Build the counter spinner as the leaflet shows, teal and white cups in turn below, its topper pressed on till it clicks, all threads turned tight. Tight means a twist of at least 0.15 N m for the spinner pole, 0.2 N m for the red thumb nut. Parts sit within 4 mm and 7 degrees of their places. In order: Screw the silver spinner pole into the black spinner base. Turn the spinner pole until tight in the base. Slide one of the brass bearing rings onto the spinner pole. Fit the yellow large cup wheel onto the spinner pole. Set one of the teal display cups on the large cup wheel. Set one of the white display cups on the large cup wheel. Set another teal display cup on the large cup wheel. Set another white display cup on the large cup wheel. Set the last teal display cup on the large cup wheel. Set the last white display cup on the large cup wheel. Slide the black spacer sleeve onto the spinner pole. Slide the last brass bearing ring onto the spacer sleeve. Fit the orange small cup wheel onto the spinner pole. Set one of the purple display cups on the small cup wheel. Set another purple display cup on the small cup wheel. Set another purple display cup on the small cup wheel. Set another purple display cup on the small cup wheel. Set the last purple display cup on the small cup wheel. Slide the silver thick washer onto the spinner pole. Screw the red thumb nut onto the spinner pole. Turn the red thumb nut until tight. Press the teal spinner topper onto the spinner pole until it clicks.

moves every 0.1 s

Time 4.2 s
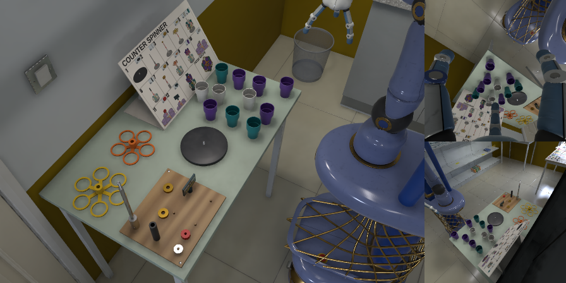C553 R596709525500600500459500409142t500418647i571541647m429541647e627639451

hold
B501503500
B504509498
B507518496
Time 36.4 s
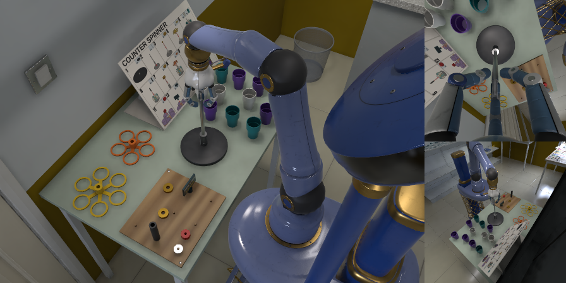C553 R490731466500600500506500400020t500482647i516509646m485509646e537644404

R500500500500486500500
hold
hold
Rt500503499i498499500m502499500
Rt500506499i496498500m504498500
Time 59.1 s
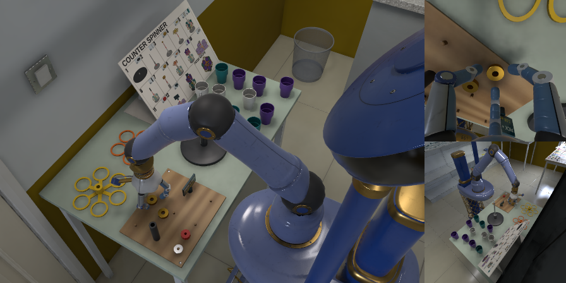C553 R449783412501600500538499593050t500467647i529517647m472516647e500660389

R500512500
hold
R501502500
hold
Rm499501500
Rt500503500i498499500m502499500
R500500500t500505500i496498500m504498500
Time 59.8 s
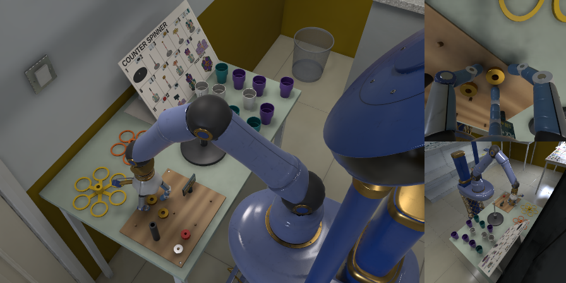C553 R449785412500600500538500593050t500467647i529517647m472516646e498661390

hold
R500499500t500505500i496497500m504498500
Rt500505500i496497500m504498500
Rt500505500i496497500m504498500
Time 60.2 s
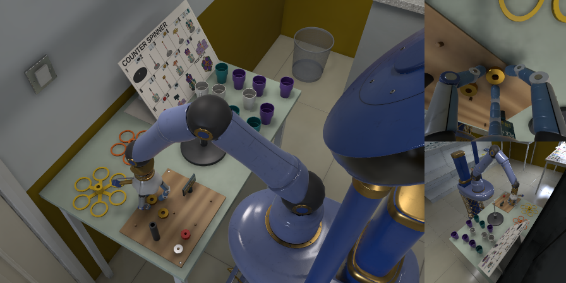C553 R449785412500600500538500593038t500473647i524514647m477514646e498661390

Rt500505500i496498500m504498500
Rt500505500i496498500m504498500
Rt500505500i495498500m504498500
Rt500501500i499500500m501499500
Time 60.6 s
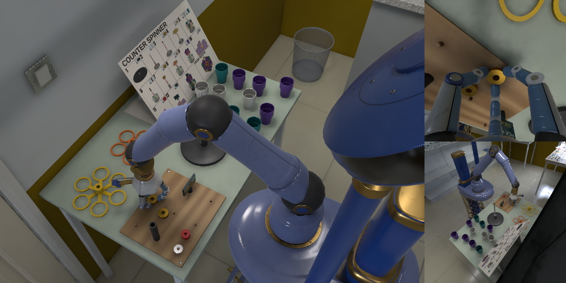C553 R449785412500600500538499593030t500478647i520512647m480512647e498661389

Rt500506497i493496497m507496497
Rt500512494i486491492m514492492
Rt500516492i480488489m519489489
hold
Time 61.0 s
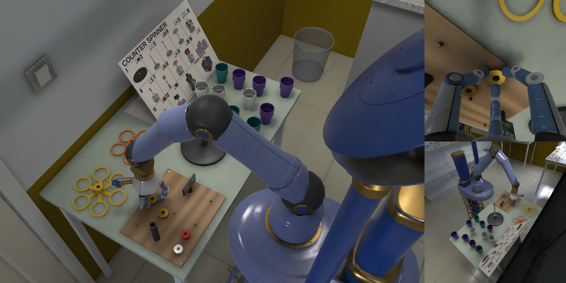C553 R449785412500600500538499593027t500480646i519510646m482511646e498661389

Ri481490490
R500498501
R502489503
R504478506500501500500
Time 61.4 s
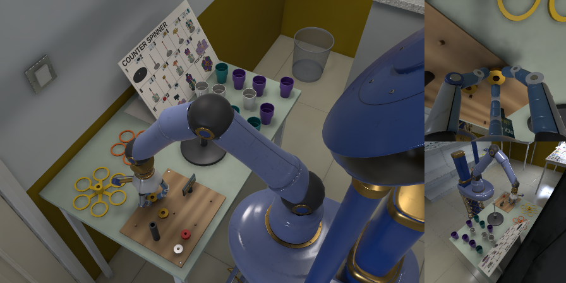C553 R449782412500600500538500592027t500480646i519510646m482511646e499660389

R510467513500503500500
R516460522500504500500
R520457527499504500500
R521457528499504500500
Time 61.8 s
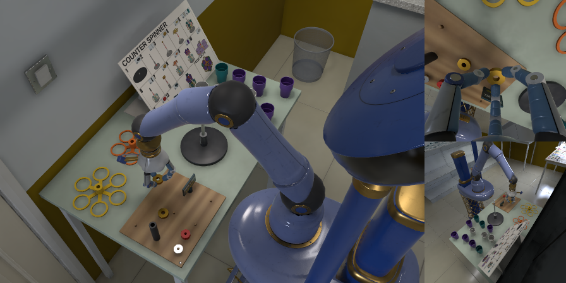C553 R456766421499600500543500590027t500480646i519510646m482512646e510652391

R521456528500504499500t500514494i481492490m517488490
R521455528500504499500
R521456529500505499500
R521456529500505499500
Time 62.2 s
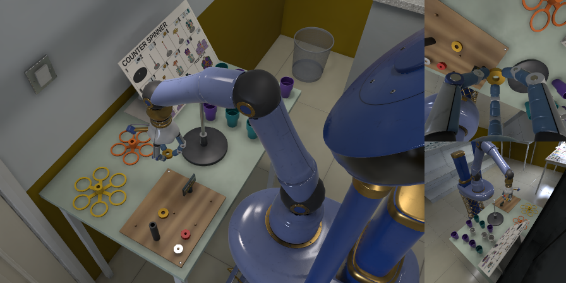C553 R465747433500600500549500587027t500480646i518511646m481511646e522646391

R521456529500505499500
R521456529500504499500
R522457530500504499500
R523459531500505500500
